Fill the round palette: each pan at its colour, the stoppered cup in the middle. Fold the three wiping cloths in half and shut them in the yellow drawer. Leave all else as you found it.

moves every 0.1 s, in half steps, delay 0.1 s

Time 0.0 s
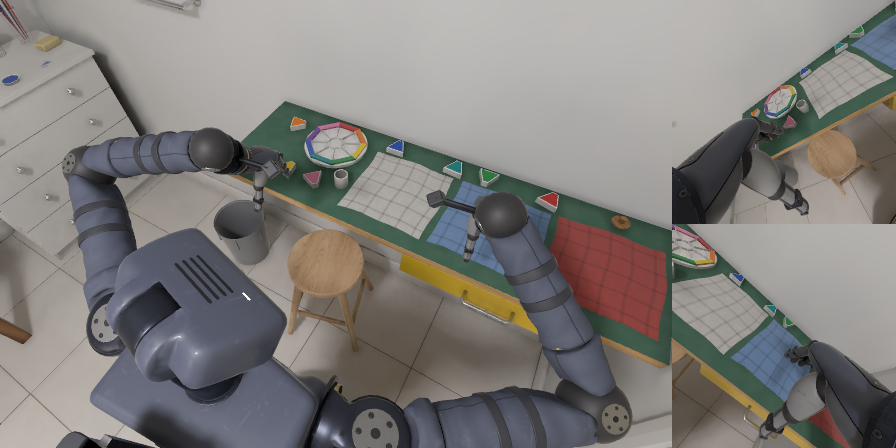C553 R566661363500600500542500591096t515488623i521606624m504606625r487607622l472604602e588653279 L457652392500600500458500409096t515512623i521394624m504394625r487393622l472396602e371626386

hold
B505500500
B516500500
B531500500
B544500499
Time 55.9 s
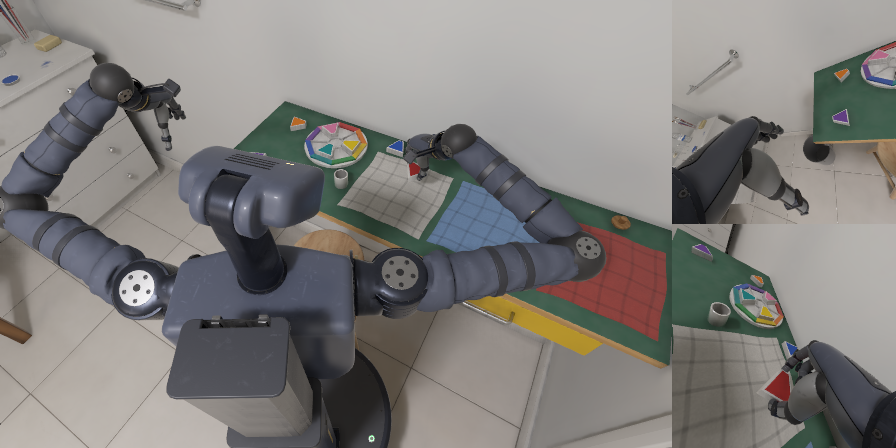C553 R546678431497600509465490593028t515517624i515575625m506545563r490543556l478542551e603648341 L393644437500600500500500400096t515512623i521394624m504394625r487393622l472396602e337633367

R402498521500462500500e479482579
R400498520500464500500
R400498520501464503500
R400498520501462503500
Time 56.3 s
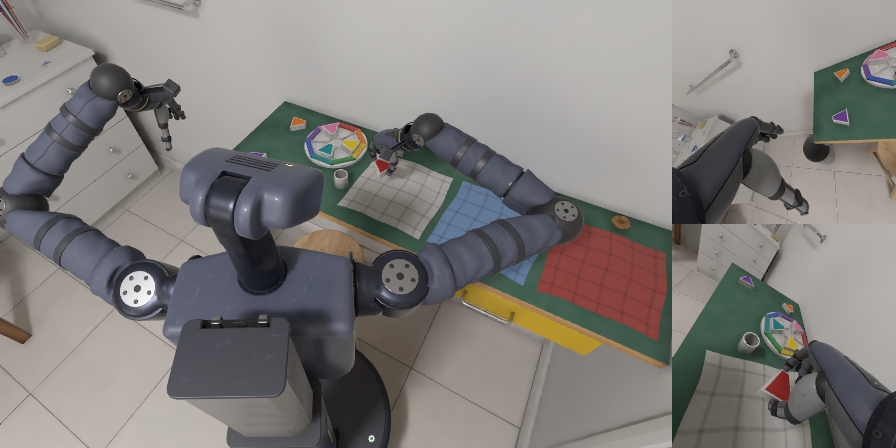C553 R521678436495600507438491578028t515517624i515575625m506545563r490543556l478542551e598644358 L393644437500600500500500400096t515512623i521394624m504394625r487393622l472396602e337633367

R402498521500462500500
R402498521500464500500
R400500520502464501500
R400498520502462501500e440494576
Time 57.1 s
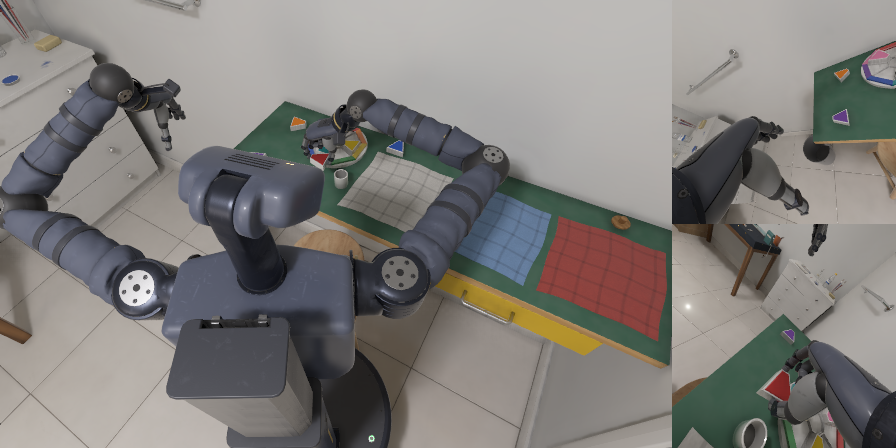C553 R478678444492600503406491532028t515517624i515575625m506545563r490543556l478542551e574642393 L393644437500600500500500400096t515512623i521394624m504394625r487393622l472396602e337633367

R427544515499474502500
R457564508500484500500e464534522
R486572503502494501500e491530506
R500560500
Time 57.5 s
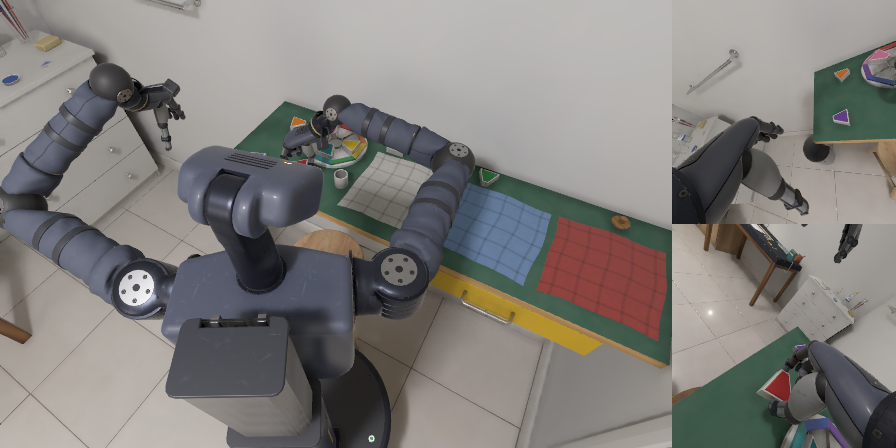C553 R464689447491600501402491516028t515517624i515575625m506545563r490543556l478542551e560648403 L393644437500600500500500400096t515512623i521394624m504394625r487393622l472396602e337633367

R503538499
R501518498
hold
hold
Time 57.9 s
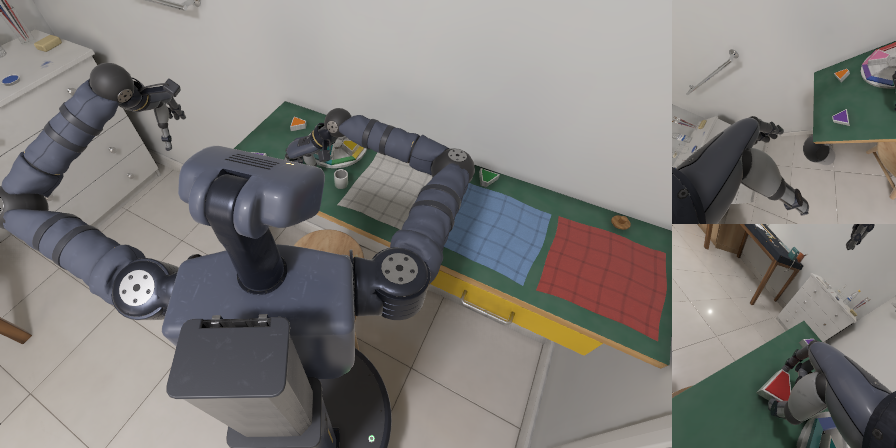C553 R465696447490600502402490516028t515517624i515575625m506545563r490543556l478542551e560652402 L393644437500600500500500400096t515512623i521394624m504394625r487393622l472396602e337633367

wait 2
R500500500
R500502500
R500504500
R500504500
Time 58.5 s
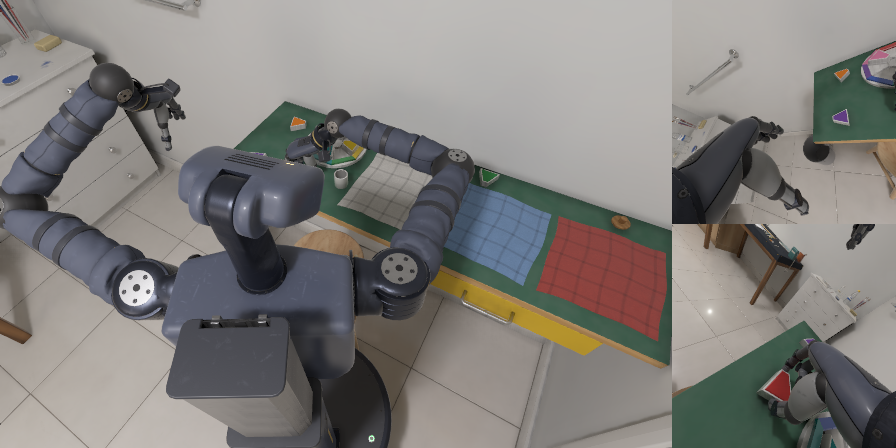C553 R465696447490600502402490516028t515517624i515575625m506545563r490543556l478542551e560653402 L393644437500600500500500400096t515512623i521394624m504394625r487393622l472396602e337633367

hold
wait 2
Rt501507499i500493499
Rt499500500i500499500
Rt500498500i500501500
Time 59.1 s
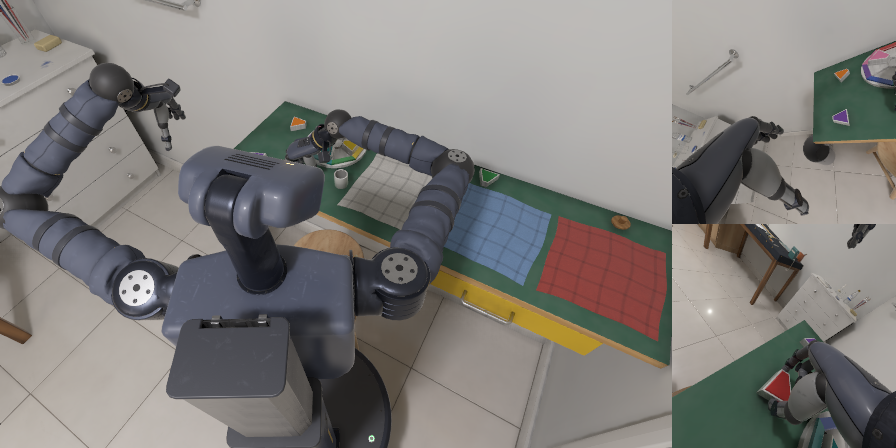C553 R465697447490600502402490516028t515517624i515575625m506545563r490543556l478542551e560653402 L393644437500600500500500400096t515512623i521394624m504394625r487393622l472396602e337633367

Rt500498500i500503500
Rt500497500i500504500
Rt500494500i500507500m500499503r500499502l500499501
Rm500499506r500497503l501497503
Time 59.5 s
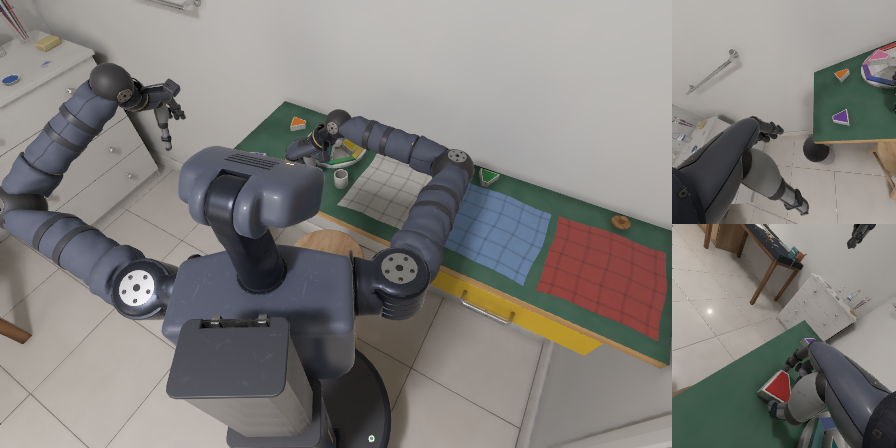C553 R465697447490600502402490516032t515515624i515578625m506545563r490543556l478542551e560653402 L393644437500600500500500400096t515512623i521394624m504394625r487393622l472396602e337633367

Rm500500506r500499506l501498505
Rt500499500m500500506r500499504
Rm500500505l500500502
Rm500499504r500500502l500500502
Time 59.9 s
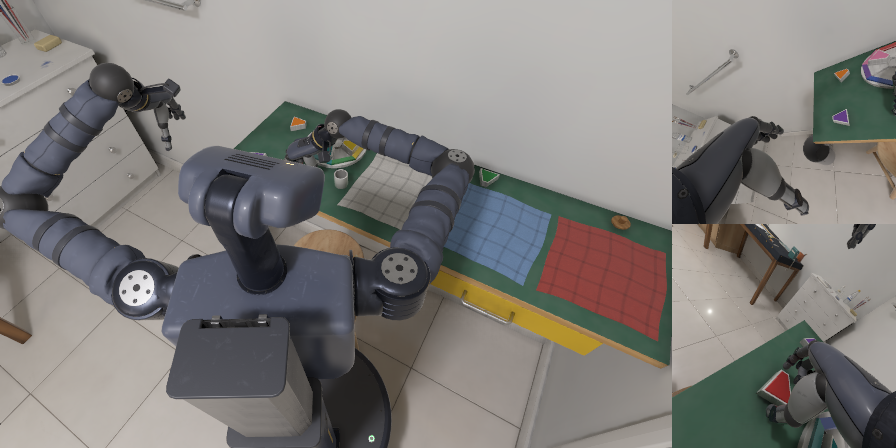C553 R465697447490600502402490516040t515509624i515584625m506544570r490540561l479539555e560653402 L393644437500600500500500400096t515512623i521394624m504394625r487393622l472396602e337633367

Rr500500502
Rr500500502
Rm500500501r500500502l501500502
Rr500500502
Rr500500502l500500502
hold
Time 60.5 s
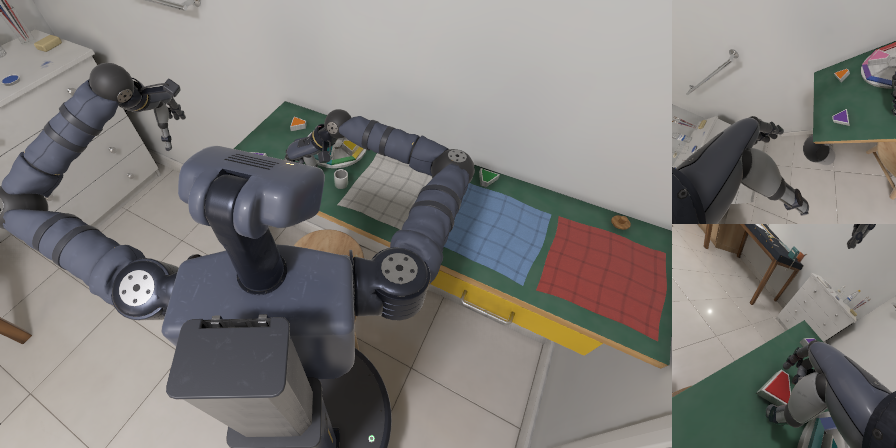C553 R465697447490600502402490516040t515509624i515584625m506543574r490540566l479539559e560653402 L393644437500600500500500400096t515512623i521394624m504394625r487393622l472396602e337633367

hold
R500480500t500504500i500495500
R503458499
R506432499t500504500i500495500
R513418494500504500500t500504500i500495500
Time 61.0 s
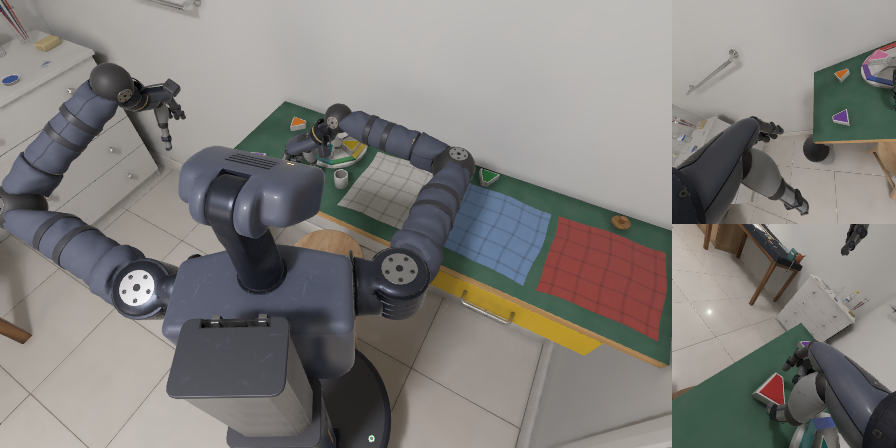C553 R465691447490600502402490516035t515512624i515580625m506543574r490540566l478539560e560651402 L393644437500600500500500400096t515512623i521394624m504394625r487393622l472396602e337633367

R542428486500514500500e540458474
R573454478500522500500t500504500e567466455
R594478472500526500500t500501500i500498500
R599492470500528500500t501505499i501493499m500500499r500500499l501500499
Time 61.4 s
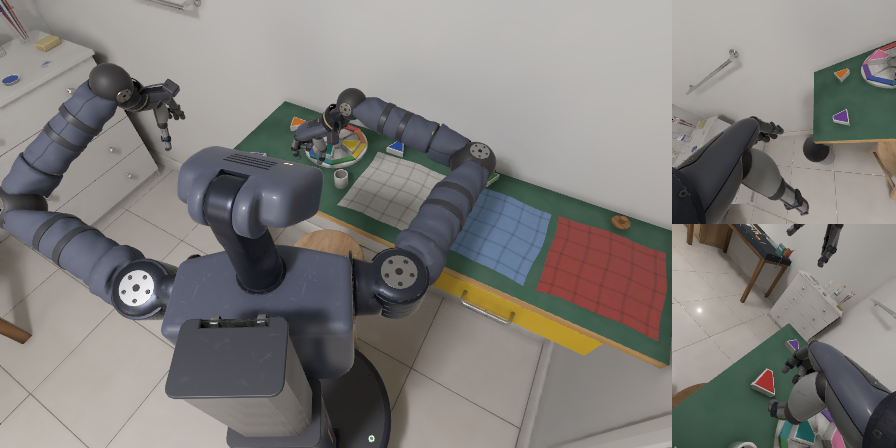C553 R476678443490599504404490528028t515516624i515576626m506543574r490540566l478539560e568643397 L393644437500600500500500400096t515512623i521394624m504394625r487393622l472396602e337633367

R597500469498528499500t500502500i500498500m500501500r500500499l501500500
R596498471498528499500i500502500m500500501r500500501
R596498471498530499500m500500501r500500501e564500417
R597498469500530500500e557500413
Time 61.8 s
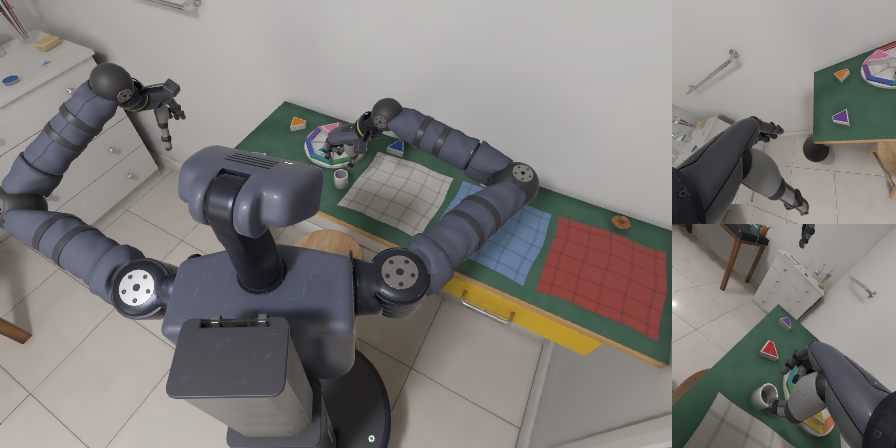C553 R497677437491599505413490548025t515519624i515574625m506544575r490540566l479539560e585644381 L393644437500600500500500400096t515512623i521394624m504394625r487393622l472396602e337633367

R597500469500528500500e553506408
R597498469500528500500e543506409
R597498469498528499500
R597498469498528499500
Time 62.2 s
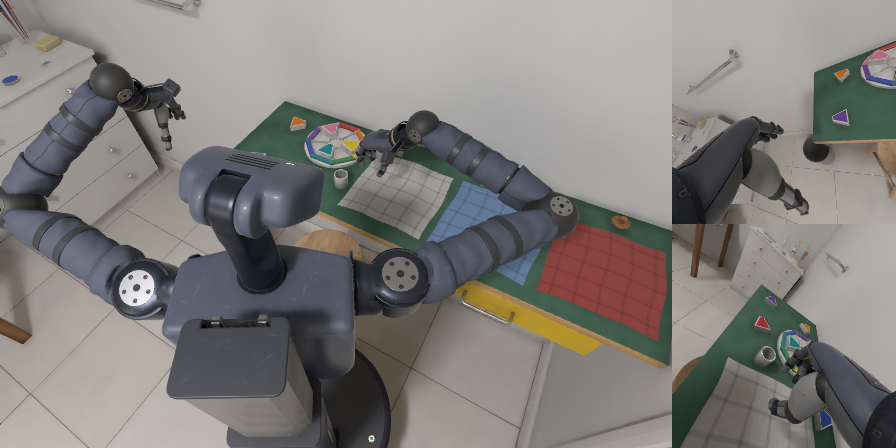C553 R519677431492599507425489566026t515518624i515575625m506544575r490540566l479539560e597644361 L393644437500600500500500400096t515512623i521394624m504394625r487393622l472396602e337633367

R598500472498528499500
R598500472500530500500
R597500469500530500500
R597498469498528499500
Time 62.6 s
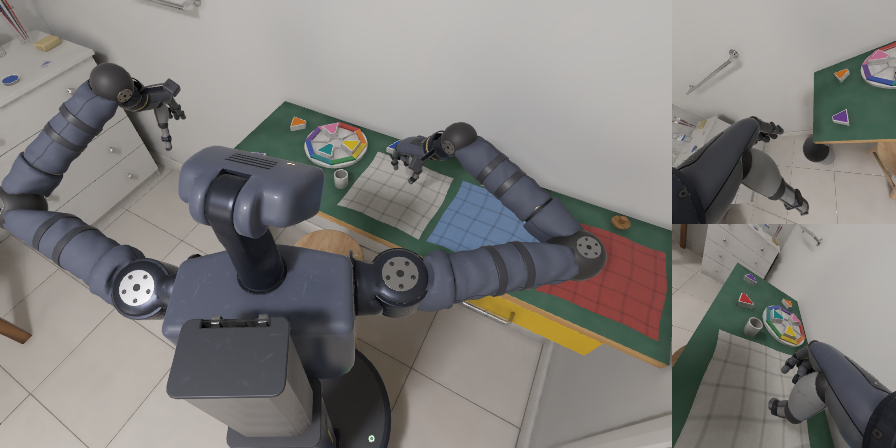C553 R540677424494599509442489581026t515518624i515575625m506544575r490540566l479539560e603648341 L393644437500600500500500400096t515512623i521394624m504394625r487393622l472396602e337633367

R596498471498528499500
R596498471500530500500
R599500470500530500500e491516428
R597498469500528500500e490520437
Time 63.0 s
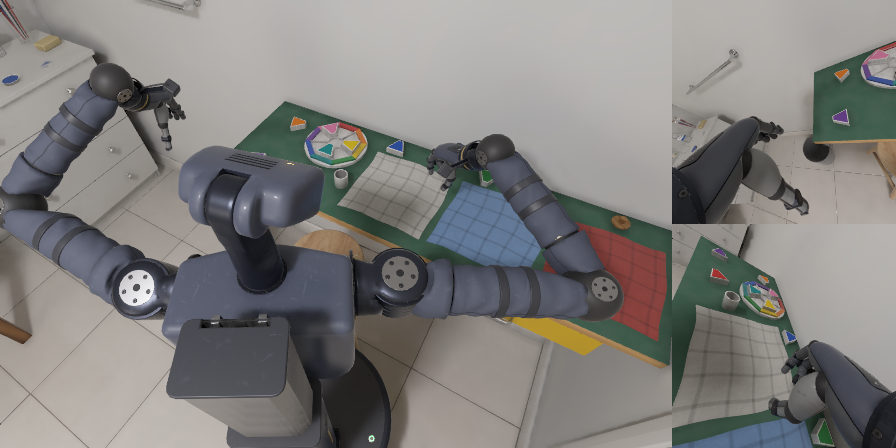C553 R561676418496599510461489591026t515518624i515575625m506544575r490540566l479539560e603650323 L393644437500600500500500400096t515512623i521394624m504394625r487393622l472396602e337633367

R596498471498528499500
R598498472498528499500
R596500471500530500500
R596500471501530498500
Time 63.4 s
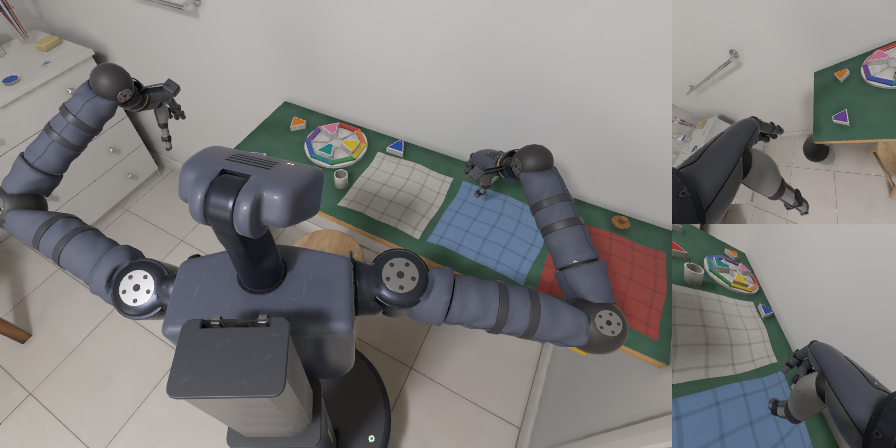C553 R583676412497599510481490598026t515518624i515575625m506544575r490540566l479539560e601654310 L393644437500600500500500400096t515512623i521394624m504394625r487393622l472396602e337633367

R597498469499530497500
R597498469498528499500e491506473
R598498472500528500500e492510479
R598498472500530500500e494508487
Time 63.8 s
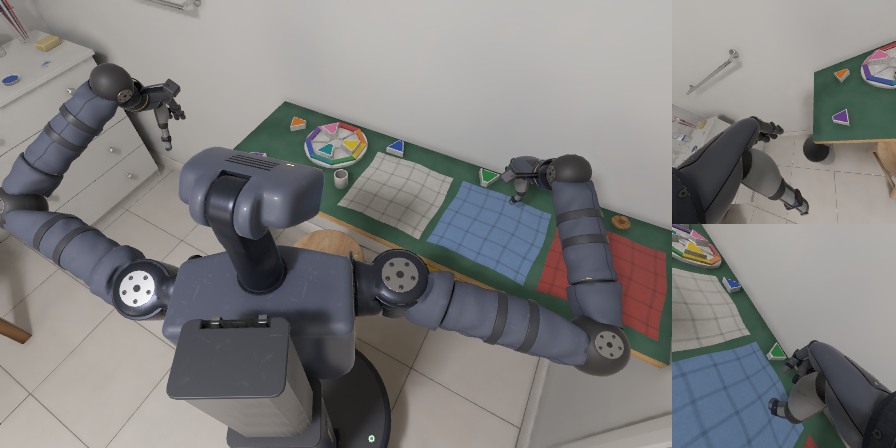C553 R604676405500599510503490599026t515518624i515575625m506544575r490540566l479539560e599655302 L393644437500600500500500400096t515512623i521394624m504394625r487393622l472396602e337633367

R596498471500530500500
R596500471501530498500
R596500471499528497500
R596498471498528499500
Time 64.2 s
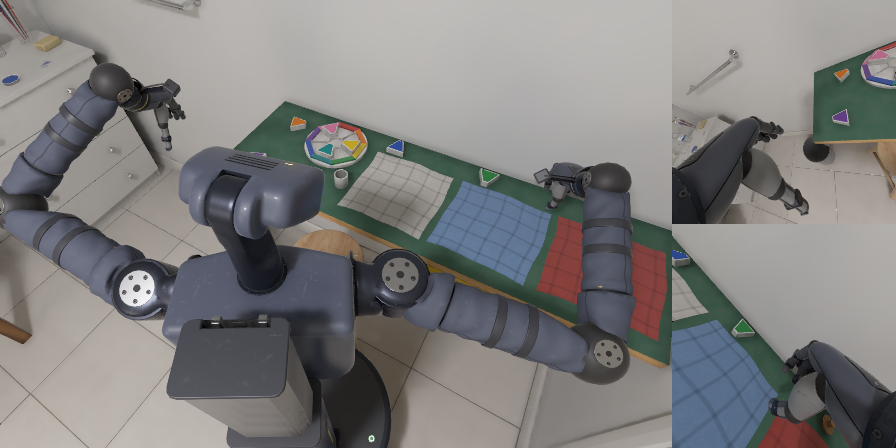C553 R623676400502599511522489597026t515518624i515575625m506544575r490540566l479539560e598655299 L393644437500600500500500400096t515512623i521394624m504394625r487393622l472396602e337633367

R596498471500530500500e504500509
R596500471501530498500
R598500472501530498500
R594504474501528498500
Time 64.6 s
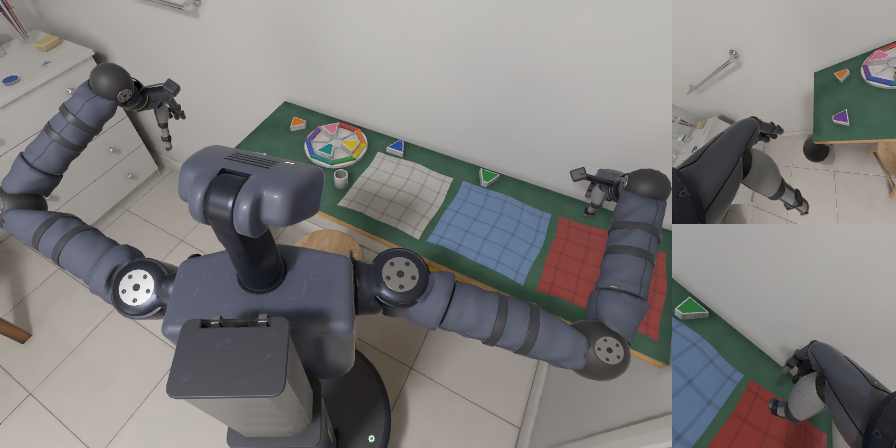C553 R647676393504599510545490589026t515518624i515575625m506544575r490540566l479539560e598655300 L393644437500600500500500400096t515512623i521394624m504394625r487393622l472396602e337633367

R581520488502522497500
R564538503503516495500
R542540508503510495500
R522530509502506497500
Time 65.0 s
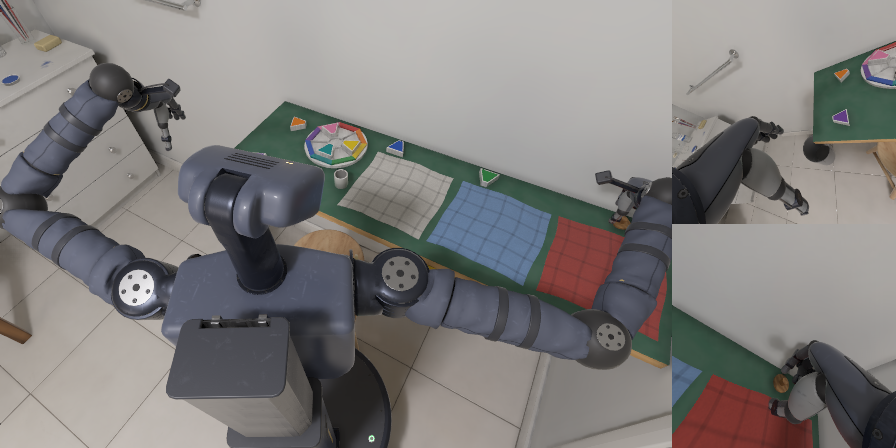C553 R662680391507599510557488581026t515518624i515575625m506544575r490540566l479539560e600653304 L393644437500600500500500400096t515512623i521394624m504394625r487393622l472396602e337633367

R508516505
hold
R500500500
hold
R502500501t500505500i499496500
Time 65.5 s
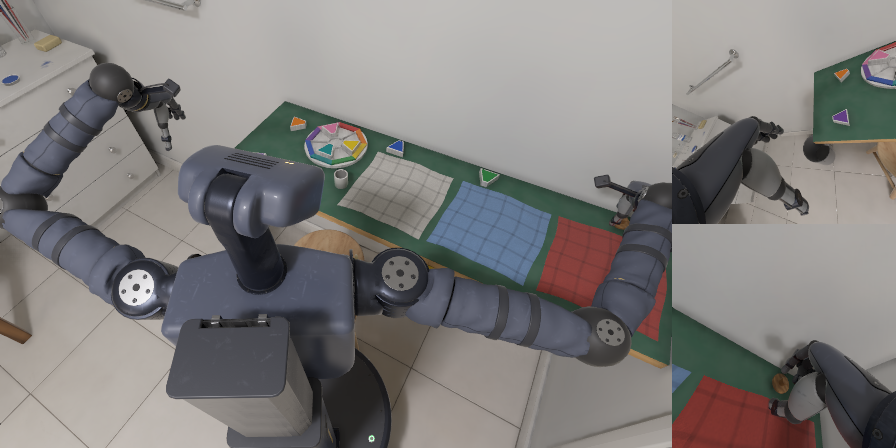C553 R665684392508599511559486580026t515518624i515575625m506544575r490540566l479539560e600653305 L393644437500600500500500400096t515512623i521394624m504394625r487393622l472396602e337633367

R508504503
R514506504500502500500t500502500i500499500
R522510507499504502500t501506499i501494499m500500499r500500499l500500499
R526512507t500500499i500499500l499500500
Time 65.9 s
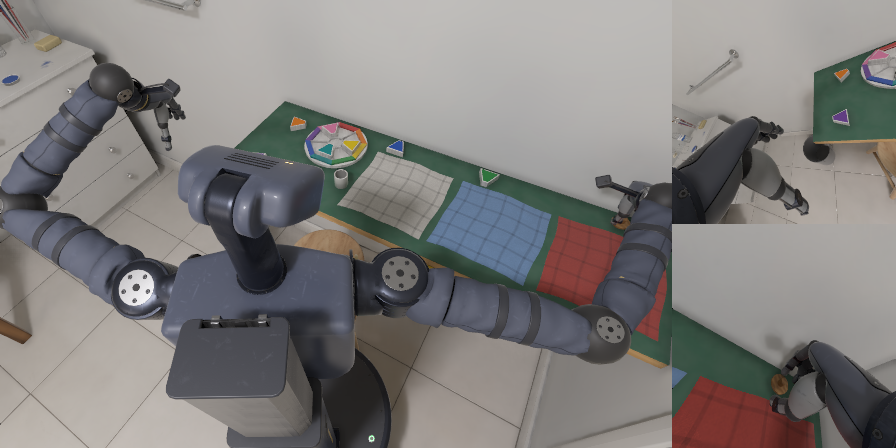C553 R666685392508599511559486580021t515522625i515572625m506543575r490540566l479539560e600653306 L393644437500600500500500400096t515512623i521394624m504394625r487393622l472396602e337633367

R528512508499502502500t500504499i500495499l500500499
R531512508t500498500i500501500m500500501l500500501
R528514508498502499500t500499501l501500500
R523516508498504499500t500498501
